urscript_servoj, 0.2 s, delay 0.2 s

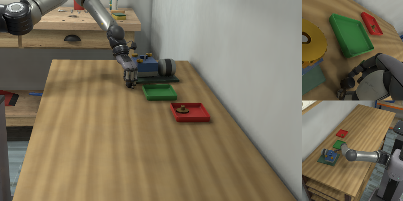R joints 117 33 -80 113 64 -23 18, 19 -585 12, 0 0 -100, -84 -54 0, 16, tips 13 19 104, 13 59 105, 5 37 63, -8 34 56. Torso joints 714. Base. Camera -1633 -618 549, 94 -3 -34, -1 -100 4
servoj([2.0488, 0.5692, -1.3984, 1.9648, 1.1086, -0.3954, 0.3180])
rq_move(205)
set_thumb([0.013, 0.019, 0.104])
set_index([0.013, 0.059, 0.105])
set_middle([0.005, 0.037, 0.063])
set_ring([-0.008, 0.034, 0.056])
set_torso([0.714])
set_base([0.000, 0.000, 0.0000])

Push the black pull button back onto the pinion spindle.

servoj([2.0460, 0.5688, -1.3950, 1.9640, 1.1104, -0.3954, 0.3188])
rq_move(227)
set_thumb([0.013, 0.024, 0.104])
set_index([0.013, 0.054, 0.105])
set_middle([0.005, 0.037, 0.062])
set_ring([-0.009, 0.034, 0.055])
set_base([0.000, 0.000, 0.0001])
